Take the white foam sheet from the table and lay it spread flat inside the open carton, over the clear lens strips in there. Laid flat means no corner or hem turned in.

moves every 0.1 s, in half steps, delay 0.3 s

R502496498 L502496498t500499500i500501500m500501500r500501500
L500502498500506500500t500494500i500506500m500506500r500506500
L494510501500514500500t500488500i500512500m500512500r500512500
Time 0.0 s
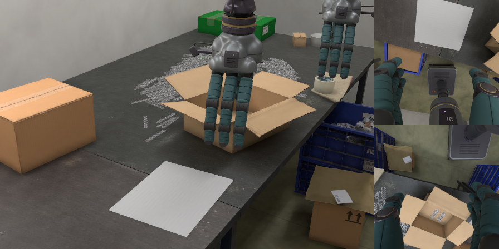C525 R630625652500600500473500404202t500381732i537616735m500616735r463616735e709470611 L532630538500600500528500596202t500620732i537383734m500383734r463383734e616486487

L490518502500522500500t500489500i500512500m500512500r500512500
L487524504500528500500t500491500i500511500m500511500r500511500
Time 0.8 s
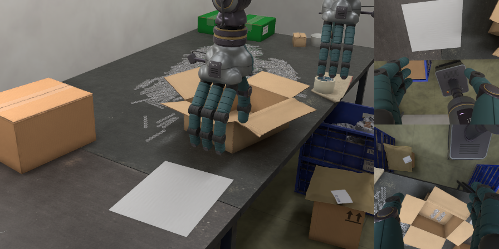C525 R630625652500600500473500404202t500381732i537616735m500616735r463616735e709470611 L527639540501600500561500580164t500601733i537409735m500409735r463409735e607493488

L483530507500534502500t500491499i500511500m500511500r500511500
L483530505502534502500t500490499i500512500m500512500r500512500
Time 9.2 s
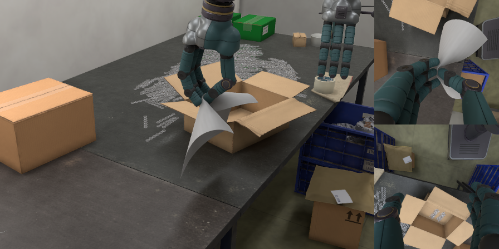C525 R630625652500600500473500404202t500381732i537616735m500616735r463616735e709470611 L514624573488598512588516455000t500519731i537497732m500490736r463501732e599502486

L515460536
L507480517502500502500
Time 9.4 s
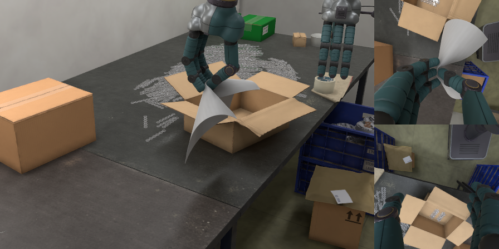C525 R630625652500600500473500404202t500381732i537616735m500616735r463616735e709470611 L517614583485598514587520455000t500519731i537497732m500490736r463501732e603498491

hold
R501496496
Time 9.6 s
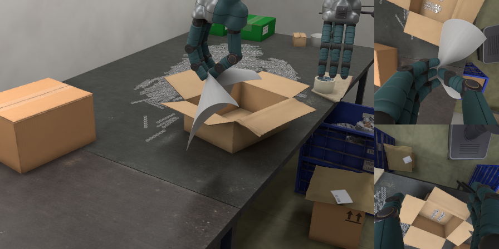C525 R630625652500600500473500404202t500381732i537616735m500616735r463616735e709470611 L518610586485598515587520455000t500519731i537497732m500490736r463501732e604498492

hold
hold
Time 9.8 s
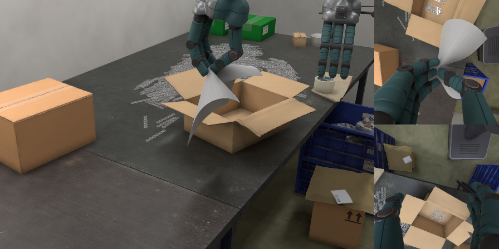C525 R630625652500600500473500404202t500381732i537616735m500616735r463616735e709470611 L518609588484598515587521455000t500519731i537497732m500490736r463501732e605497493

L506496513502500502500
L513496536
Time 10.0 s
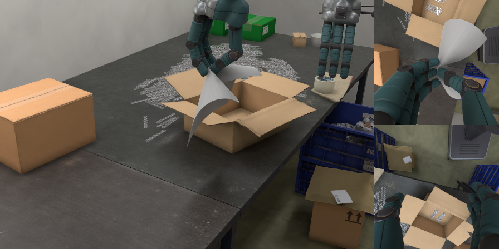C525 R630625652500600500473500404202t500381732i537616735m500616735r463616735e709470611 L518609588484598515587521455000t500519731i537497732m500490736r463501732e605497493

L522498563503500504500
L527498584505500505500e501520549
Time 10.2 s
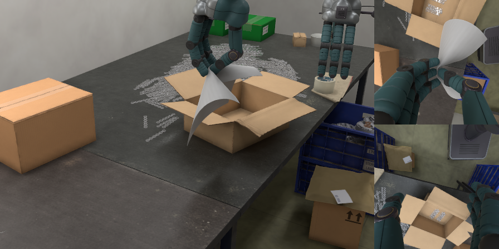C525 R630625652500600500473500404202t500381732i537616735m500616735r463616735e709470611 L518609588484597516587521455000t500519731i537497732m500490736r463501732e605497493

L534496598505500507500
R502496498 L534496600505500507500
